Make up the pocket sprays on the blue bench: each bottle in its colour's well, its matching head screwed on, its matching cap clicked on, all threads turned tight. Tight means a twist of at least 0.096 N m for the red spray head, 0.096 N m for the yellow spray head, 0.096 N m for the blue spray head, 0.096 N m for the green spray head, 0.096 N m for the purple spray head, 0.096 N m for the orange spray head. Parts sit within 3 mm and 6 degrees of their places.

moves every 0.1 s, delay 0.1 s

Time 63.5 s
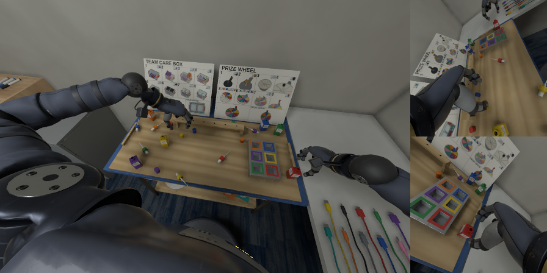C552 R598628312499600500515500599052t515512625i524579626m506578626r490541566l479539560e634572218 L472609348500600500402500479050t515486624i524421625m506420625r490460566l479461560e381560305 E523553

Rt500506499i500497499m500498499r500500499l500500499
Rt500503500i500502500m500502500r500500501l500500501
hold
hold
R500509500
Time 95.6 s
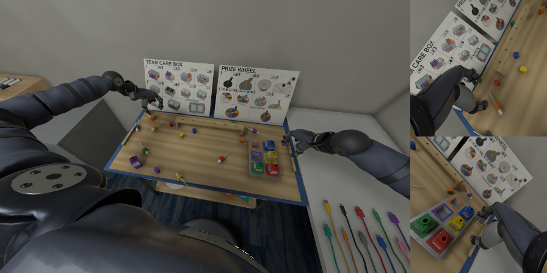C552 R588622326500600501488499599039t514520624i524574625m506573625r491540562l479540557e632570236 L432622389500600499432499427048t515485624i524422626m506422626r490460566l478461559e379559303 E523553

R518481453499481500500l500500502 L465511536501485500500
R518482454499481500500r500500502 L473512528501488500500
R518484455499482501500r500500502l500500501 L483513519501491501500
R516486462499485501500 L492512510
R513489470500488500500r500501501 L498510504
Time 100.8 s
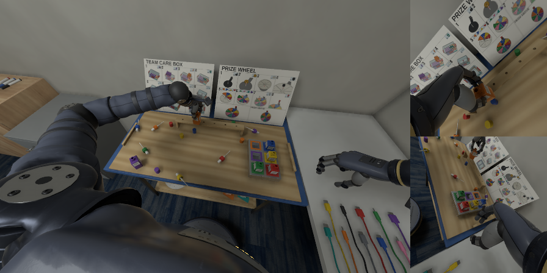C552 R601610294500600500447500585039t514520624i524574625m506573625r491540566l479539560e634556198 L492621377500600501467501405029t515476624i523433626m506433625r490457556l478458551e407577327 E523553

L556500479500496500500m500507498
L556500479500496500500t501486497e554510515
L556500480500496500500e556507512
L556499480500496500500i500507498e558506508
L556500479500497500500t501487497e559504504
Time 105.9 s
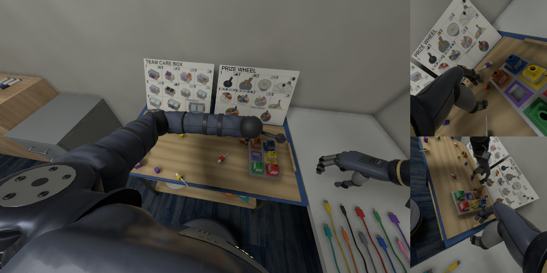C552 R601610294500600500447500585039t514520624i524574625m506573625r491540566l479539560e634556198 L545629347499600506456505411047t515484625i524422626m507422626r490460561l478461556e458589334 E523553

L441499487503528502500i499500500r500500502l500500502
L441500488503528502500r499500502
L441500489503527501500r499499502l501501502
L440500489502527501500
L440499488502528501500
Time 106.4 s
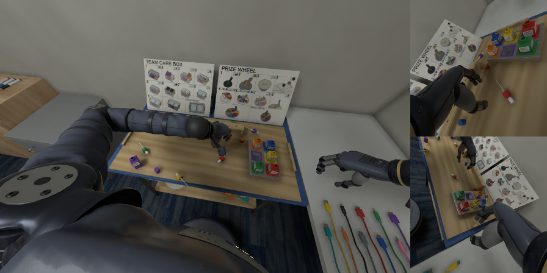C552 R601610294500600500447500585039t514520624i524574625m506573625r491540566l479539560e634556198 L514629341501599513418509444048t515484625i523421626m507422626r490460565l479461559e416581330 E523553

L441499488503527501500
L446499490503525501500
L451499491502523501500e459464463
L455500493502521501500
L457500494502519500500
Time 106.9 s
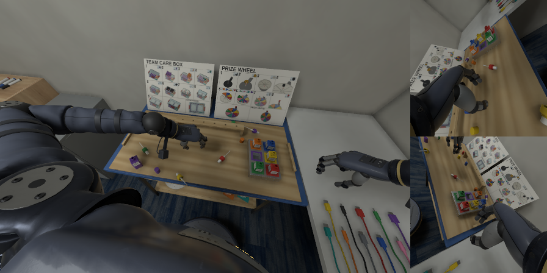C552 R601610294500600500447500585039t514520624i524574625m506573625r491540566l479539560e634556198 L485628335506598517401508486048t515484625i523421626m507422626r490460566l479461560e385563311 E523553

L458500494501519500500
L457499494502519501500
L456500493502520501500
L454500492502521501500
L449499492502523501500
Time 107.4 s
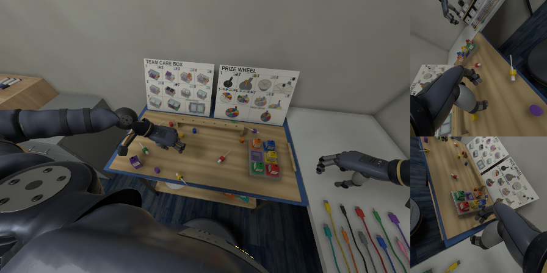C552 R601610294500600500447500585039t514520624i524574625m506573625r491540566l479539560e634556198 L463628331511598518403507522048t515484625i523421626m507422626r490460566l479461560e374553293 E523553

L444499491503526501500
L441499490503527501500
L440499490503528501500e495496479
L441499490503527501500e496499482
L443500491502526502500
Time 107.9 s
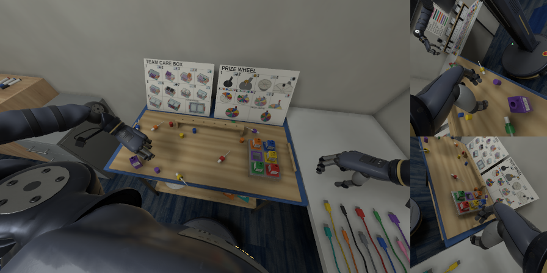C552 R601610294500600500447500585039t514520624i524574625m506573625r491540566l479539560e634556198 L434626326519597517424504565048t515484625i523421626m507422626r490460566l479461560e369547278 E523553

L453503493502521502500
L466507495501516502500
L482510498500509502500
L495511501500504501500
L500508502
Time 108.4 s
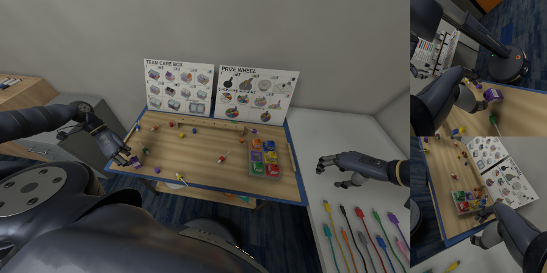C552 R601610294500600500447500585039t514520624i524574625m506573625r491540566l479539560e634556198 L416630323522596514445500584048t515484625i523421626m507422626r490460566l479461560e369547274 E523553

hold
hold
hold
hold
L502508502
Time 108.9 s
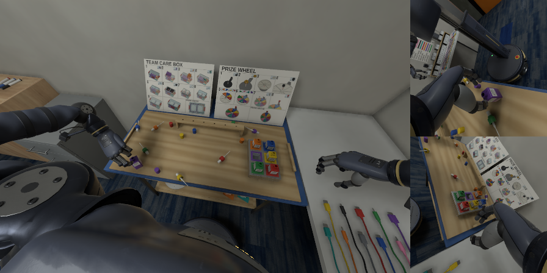C552 R601610294500600500447500585039t514520624i524574625m506573625r491540566l479539560e634556198 L416631323522596514446500584048t515484625i523421626m507422626r490460566l479461560e369548276 E523553

L504517504499501501500
R500500500 L505521504
L505520504
L504515502
L502509501t500495500i500505500m499505500
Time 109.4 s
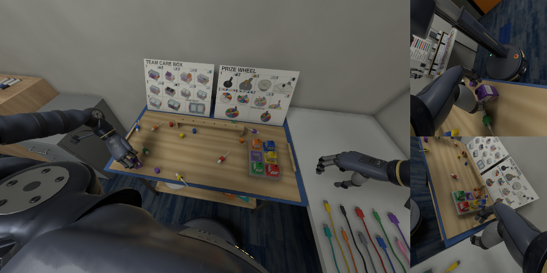C552 R601610294500600500447500585039t514520624i524574625m506573625r491540566l479539560e634556198 L418640325522597513447501585048t515484625i523421626m507422626r490460566l479461560e370550282 E523553

L501505500500499500500t500492500i500509500m499509500
Lt500492499i500504499m500504499r500500499l500500499
L500500500500499500500t500498500i500503500m500503500r501500500l500499500
Lt500496500i500505500m500505500
L500500500i500504500m500505500r500500501
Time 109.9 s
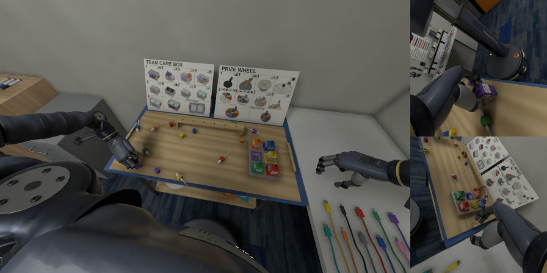C552 R601610294500600500447500585039t514520624i524574625m506573625r491540566l479539560e634556198 L419642325521597513446501584034t515477624i523428625m506428626r490460566l479461559e371550284 E523553

L500500500501501500500t500499499i500501499m500502499
Lt501487497i500505499m500505498r499500498l500500498
Lt502478493i499510497m500509496r500500497
Lt502473491i499513496m500512495r500500497l501500497
Li498513496m499513495r500500497
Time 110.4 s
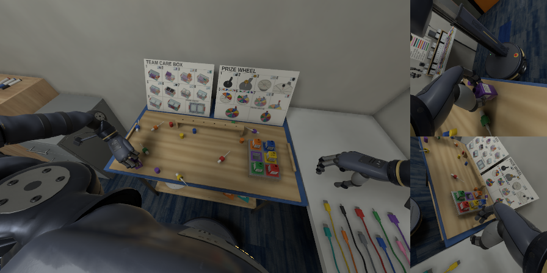C552 R601610294500600500447500585039t514520624i524574625m506573625r491540566l479539560e634556198 L419642325522597514446500584028t516475624i524431625m507431625r490460564l479460558e371550284 E523553

Lt502474491i498514496m499514495r500500497l501499498
Lr500500497l500500498
Lt502474492i499514497r500500497l500500498
Lt502476493i499513497m500513496l500500498
L500493500t502477493i499512497m500512496r500499497l500499498
L501482500t501479494i499511497m499511496l500499498
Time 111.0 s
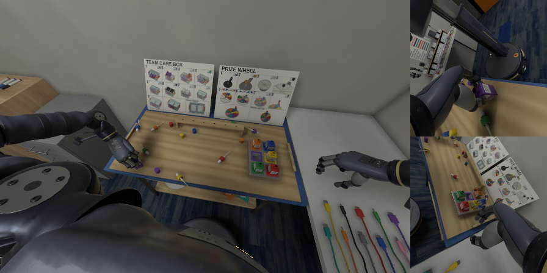C552 R601610294500600500447500585039t514520624i524574625m506573625r491540566l479539560e634556198 L419642325522597514446500584028t515475624i524431625m506431625r490460559l479460554e371550284 E523553

L509475500500498500500t501481495i499509498m499509497l500499498
L523477501500496500500t501483496r500499499l500499498
L539484502500494500500i499508498m500508497
L552492503500491500500t502484496r499499499
L559497504499490500500r499499499
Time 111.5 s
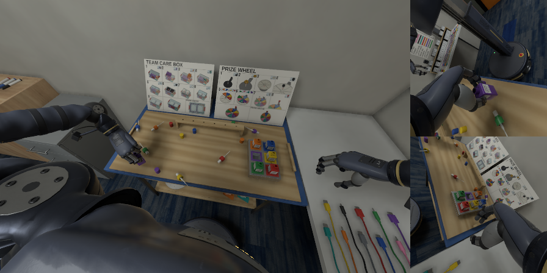C552 R601610294500600500447500585039t514520624i524574625m506573625r491540566l479539560e634556198 L428632326521597515442500581029t515475624i524432625m506431625r490459557l478458551e370549282 E523553

L562498504499490499500
L562498503500490499500
L561497503501490499500t501482495r500499500
L561497503501489499500
L561498503500489499500
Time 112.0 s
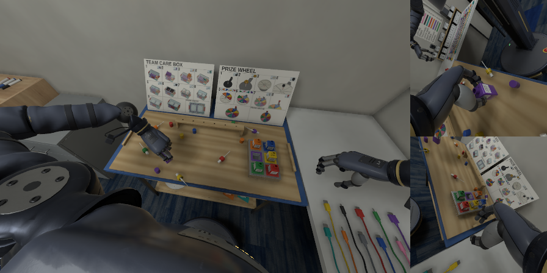C552 R601610294500600500447500585039t514520624i524574625m506573625r491540566l479539560e634556198 L459631328517597518428500569029t516475624i524431625m507432625r490458556l478458551e376555297 E523553

L562498503500490499500
L562498504500490500500t501481495i499509498m499509497e534512543
L562497504500490500500e539509543
L561497504501490499500e543508540
L561498503501490499500
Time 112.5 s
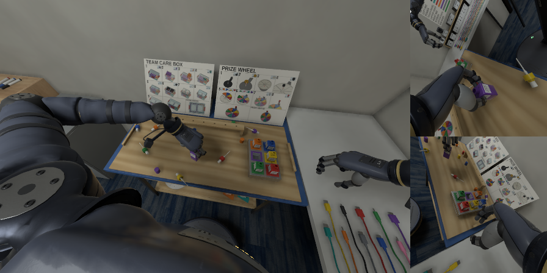C552 R601610294500600500447500585039t514520624i524574625m506573625r491540566l479539560e634556198 L492629330513597520416500555029t515475624i524431625m506431625r490457556l478458551e392562319 E523553

L561498504501490499500
L562498505500489499500
L562498505500489499500
L562498504501490500500
L561498504501490500500
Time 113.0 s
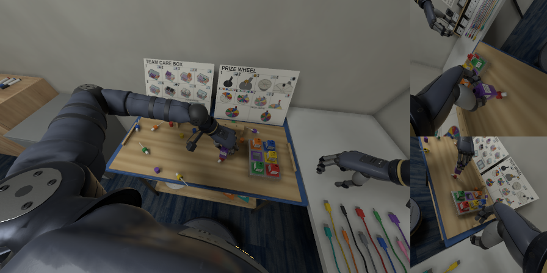C552 R601610294500600500447500585039t514520624i524574625m506573625r491540566l479539560e634556198 L524628332510597522407501538029t515475624i524431625m506431625r490457556l478458551e420567336 E523553

L561498504501489500500e560506511
L560498504501490499500
L553500504501491499500
L540505503501493500500
L525509503501495500500
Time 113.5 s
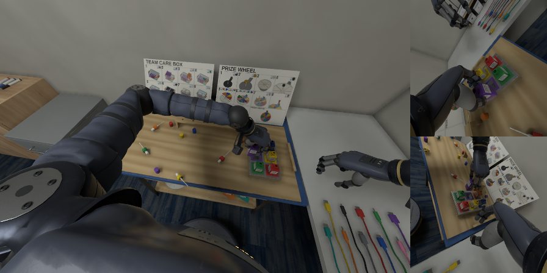C552 R601610294500600500447500585039t514520624i524574625m506573625r491540566l479539560e634556198 L555627333506597524402501521029t515475624i524431625m506431625r490457556l478458551e450571341 E523553

L510512502
L501511501
L499506501
hold
hold
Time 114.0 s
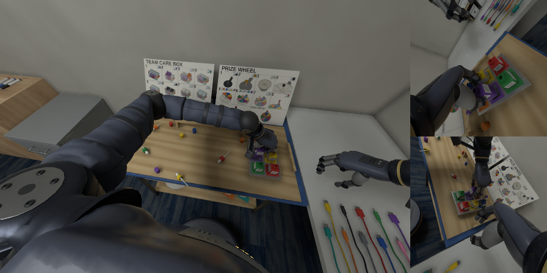C552 R601610294500600500447500585039t514520624i524574625m506573625r491540566l479539560e634556198 L562631334505597525401501517029t515475624i524431625m506431625r490457556l478458551e458575339 E523553

hold
hold
hold
L500505499499500500500
L500510498
L501515498499501500500
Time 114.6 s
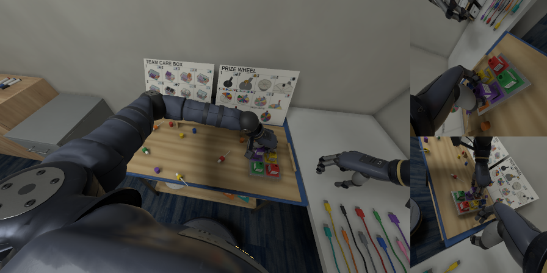C552 R601610294500600500447500585039t514520624i524574625m506573625r491540566l479539560e634556198 L562632334505597525401501517029t515475624i524431625m506431625r490457556l478458551e458575339 E523553

L501516499
L500514500
L499510500
L499506500
L500503500
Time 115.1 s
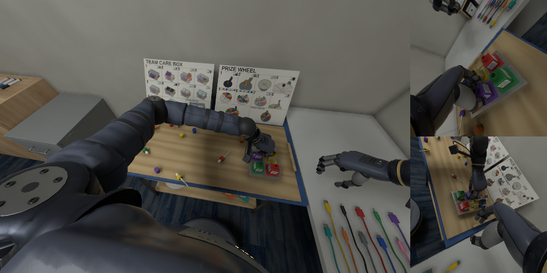C552 R601610294500600500447500585039t514520624i524574625m506573625r491540566l479539560e634556198 L562639334505597524402501518029t515475624i524431625m506431625r490457556l478458551e458579338 E523553

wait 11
Li498510497m500508497
hold
hold
Lt502480494m500509497
Lt502479494i499511497
hold
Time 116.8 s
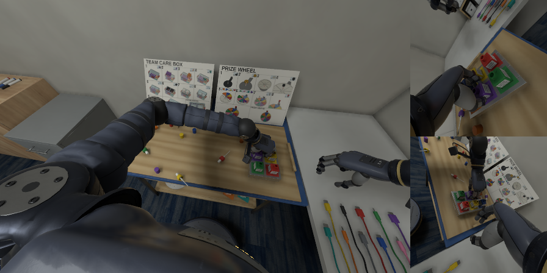C552 R601610294500600500447500585039t514520624i524574625m506573625r491540566l479539560e634556198 L562640334505597524402501518029t515475624i523432625m506431625r490457556l478458551e458579338 E523553

Lt502478494m500510497
hold
hold
Lt502479494
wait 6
Lt503480494i499510497m499509497
hold
hold
hold
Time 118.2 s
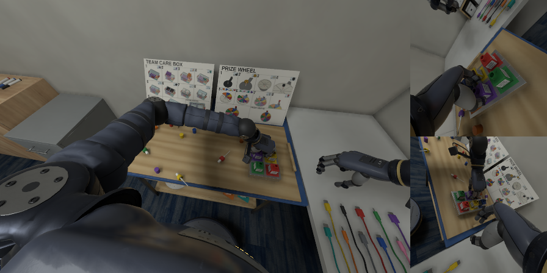C552 R601610294500600500447500585039t514520624i524574625m506573625r491540566l479539560e634556198 L562640334505597524402501518029t516475624i523431625m506431625r490457556l478458551e458579338 E523553

Lt502479494i499511498m500510497
hold
hold
hold
Lt502480494m500509497
Lt502481495i499510497
Lt502482495
Lm499508497
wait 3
Lt502480494i498511497m500509497
hold
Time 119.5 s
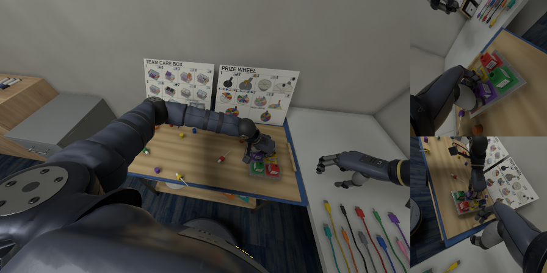C552 R601610294500600500447500585039t514520624i524574625m506573625r491540566l479539560e634556198 L562640334505597524402501518029t516475624i524431625m506431625r490457556l478458551e458579338 E523553

hold
hold
Lt502479494m499510497
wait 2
Lt501489498i500506499m500505499
L500500500500501500500t501500500i501500500m501500500
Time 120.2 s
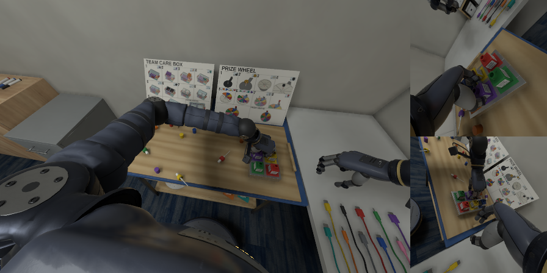C552 R601610294500600500447500585039t514520624i524574625m506573625r491540566l479539560e634556198 L562640334505597524402501518029t516475624i523431625m506431625r490457556l478458551e458579338 E523553

Lt500501500i500498500m500498500
L499498499t500502500i499497500m500497500
L499490497t500503500i499497500m500497500e499491503
L497481496e497488504
L490478496499503501500t500502500m500498500r500501502l500501502e490486505
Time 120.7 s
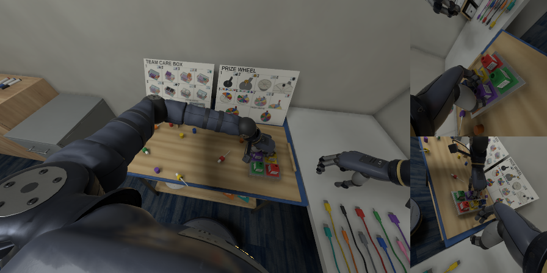C552 R601610294500600500447500585039t514520624i524574625m506573625r491540566l479539560e634556198 L562637333506597524402501518036t516478624i523427625m506428626r490457556l478458551e458578338 E523553

L479481496497508502500i501500500r500503504l500501503e480484506
L465489500494515503500t499501500i501500500r500502506l501502506
L453499503492520504500r500501503l501501504
L447503505492522505500r500500502l500500503
L447504504492522505500i500499500r500500502l500500502
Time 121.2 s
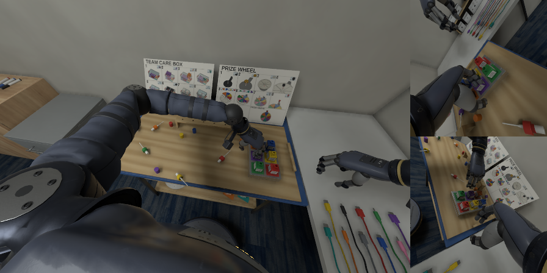C552 R601610294500600500447500585039t514520624i524574625m506573625r491540566l479539560e634556198 L545631332505599514409499541038t515480624i523427625m506426626r490460562l478460556e446570341 E523553

L450503503491522504500
L454504503492521504500r500500502
L465508503494516504500r500500502l501500501
L478512502496510503500r500500502
L489513501
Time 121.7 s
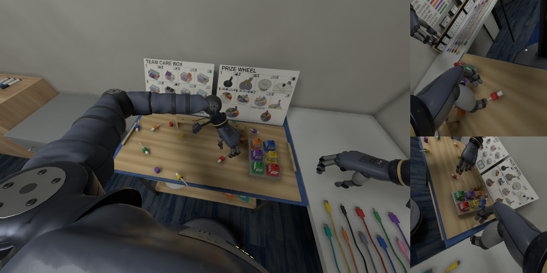C552 R601610294500600500447500585039t514520624i524574625m506573625r491540566l479539560e634556198 L522634333501600501428500569039t515480624i523426625m506426626r490460565l479460559e431572338 E523553

L496511500r500500501l500501501
L500506500
L501503500
L500501500
hold
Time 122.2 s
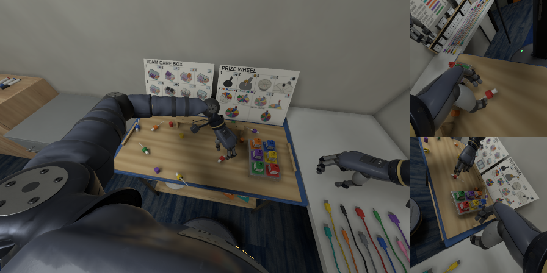C552 R601610294500600500447500585039t514520624i524574625m506573625r491540566l479539560e634556198 L521638333500600500429500571039t515480624i523426625m506426626r490460566l479461560e430575337 E523553

hold
L500509500
L500519500e504506499
L499525500e504509498
L500524500e504509498
L500518499
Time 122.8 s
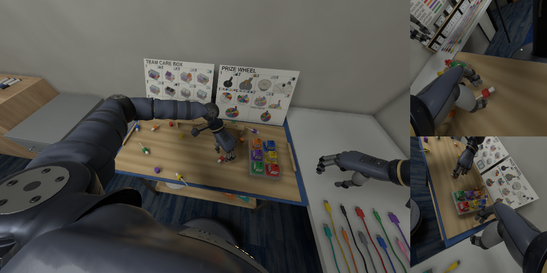C552 R601610294500600500447500585039t514520624i524574625m506573625r491540566l479539560e634556198 L520645333500600500429500571039t515480624i523426625m506426626r490460566l479461560e431577337 E523553

L500511500500500500500t500496500i500504500m500505500
L500506501t500488500i500512500m500513500
L500503500500499500500i500512500
Lt500496499i500502499m500502499
Lt501492498i499503499m500503498r500500498l501499498
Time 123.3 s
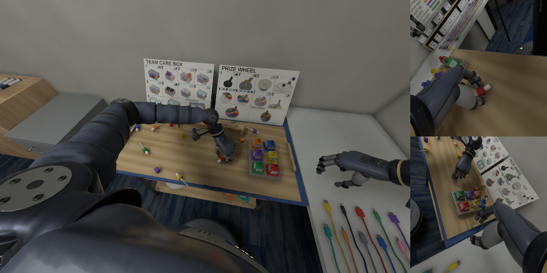C552 R601610294500600500447500585039t514520624i524574625m506573625r491540566l479539560e634556198 L521651333500600500429500570022t515472625i524435626m506436626r490460566l479461560e432580336 E523553

Lt501486496i499505498m500505497r500500497
Ll501500497
L500499500500501500500i499507498m500507498r500500497l500500497
Lt501488497r500500497
L500500500r500500497l500500498
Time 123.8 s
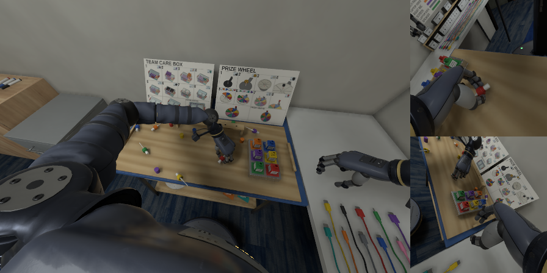C552 R601610294500600500447500585039t514520624i524574625m506573625r491540566l479539560e634556198 L520651333500600500429500570020t515470624i523435625m506435625r490460563l479461556e432580336 E523553

Lr500500497l501499498
hold
Lr500499497l500499498
R498499501501499501500t501504500i500496500m500496500 L500498500
R491498505505496502500t501505500i500495500m500495500 L500488500
R481497511511493504500i500495500m500495500 L500478500500499500500r500499499l500499498
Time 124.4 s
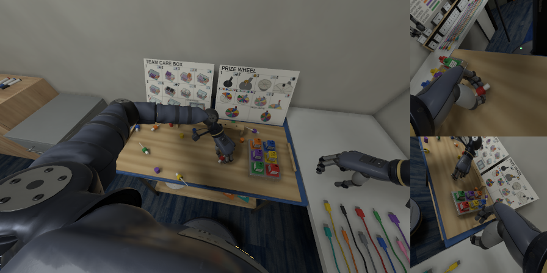C552 R601610294500600500446499584037t515520624i524573625m506573625r491540566l479539560e634556198 L520650333500600500429500571020t515470624i523435625m507436625r490459558l479459553e432580336 E523553

R470495517517489506500t500504500i500495500m500495500 L501471503498494500500
R462494521521486508500t500504500i500496500m500496500 L503469505495487499500
R457493525524484509500t500504500i500497500 L504472508492479498500t500487496r499499499
R455494527526483510500t500506499i500497499m500497499r499500499e502515520 L506475510490473498500e484490498
R454494528527483510500t500501500i500499500m500499500r499500500 L507476511489470498500e484489498
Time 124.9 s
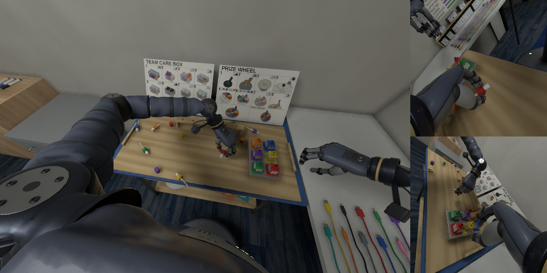C552 R584607305485594530432469566023t515527624i524565625m506565625r491540566l479539560e635560202 L522637335502600494418505556020t515470624i523435625m507436625r490458556l478458551e427575337 E523553

R455495529527483510500m500501500 L507477510489469498500e483489497
R455495529527483510500m500501500 L506477510489469498500e482490496
R455494529528483510500e479568533 L506476511489470498500e485488497
R455494528527484510500e466578534 L506477510489470497500e487486498
R458496528525485510500e457574536 L506477509489470497500
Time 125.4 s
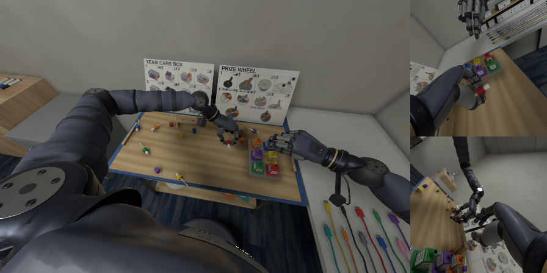C552 R559603321455566560427434518021t515529624i524565625m506565625r490540566l479539560e631582218 L526624340514597478401514502020t515470624i523435625m507436625r490458556l478458551e419569335 E523553

R465501526518489507500e460554534 L505478509489470498500
R473506522510494503500e470532528 L506478509490471498500
R483507515504498501500e483515519 L505481507491475498500
R490505509 L504485504493481499500
R496503505 L503490503495487499500
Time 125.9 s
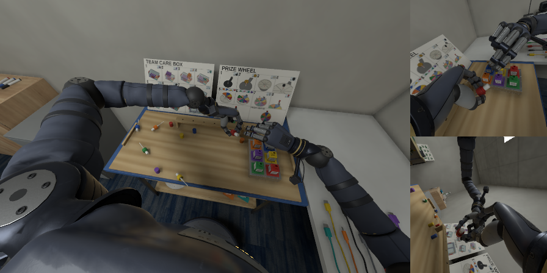C552 R542603334438543566435426487021t515528624i524565625m506565625r490540566l479539560e614607234 L529612345531591472414514450020t515470624i523435625m507436625r490458556l478458551e415561334 E523553

R498501502 L502493503497491499500
hold
hold
hold
hold
L500500500500499500500
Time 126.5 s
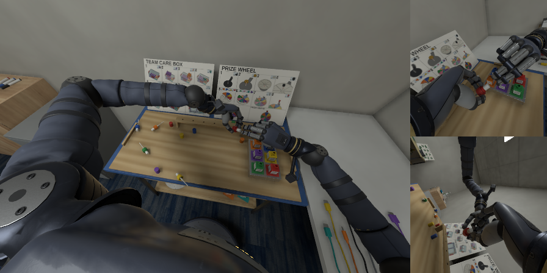C552 R540604335439543566434426487021t515528624i524565625m506565625r490540566l479539560e613608235 L530609346536589472422512438020t515470624i523435625m507436625r490458556l478458551e414560334 E523553

hold
hold
R496503505500499500500
R493507510
R490508513 L500500500
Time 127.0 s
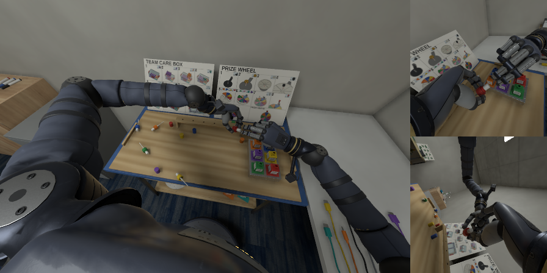C552 R540604336438543566435426487021t515528624i524565625m506565625r490540566l479539560e612608236 L530609346536589473423512437020t515470624i523435625m507436625r490458556l478458551e414561334 E523553

R490507512
R492506508
R495504505500500500500t500504500i500496500m500497500
Rt500505500i500495500m500496500
R499500501501499500500t500505500i500495500m500496500
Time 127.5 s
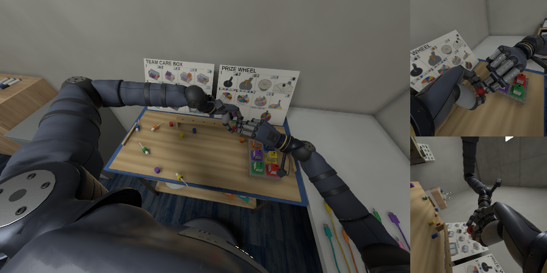C552 R535607341438543566435425487020t515529624i524564625m506564625r490540566l479539560e608610241 L530609346536589473423512437020t515470624i523435625m507436625r490458556l478458551e414561334 E523553

Rt500504500i500495500m500496500
R500500500500500500500t500504500i500495500m500496500
Rt500499500i500495500m500496500
Ri500496500m500496500
Ri500500499m500496500
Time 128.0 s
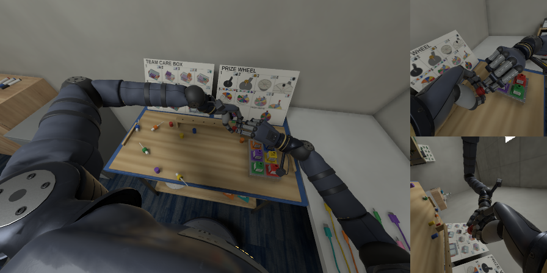C552 R535607341437542565435426486008t515534625i524557626m506557625r490540566l479539560e607610242 L530609346536589473423512437020t515470624i523435625m507436626r490458556l478458551e414561334 E523553

R500500500499501500500m500496500
Rm500495500
Rt500505499i499497500m500499499
Rt500510498i499495499m500498498r500500497l500500498
Rt500508498l501500497
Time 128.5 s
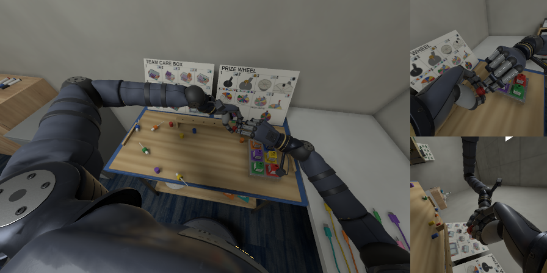C552 R535607341438543566435425487008t515532625i524556625m506554626r490540566l479539560e607610242 L530609346536589473423512437020t515470624i523435625m507436626r490458556l478458551e414561334 E523553

Rt501508498i499495499m500496498r500500497 Lt501491498i500505499m499506498r500499500
Rt501509497i499494498m500495497r500500497l501501497 L500499500500501500500t500497499i500502499m500502499
L500500500t500501500i500499500m500499500r500501500
Rr500500497l500500498 L500500500t500502500i500497500m500498500r500501500
Rr500501497l500500498 Lt500503500i500496500m500496500
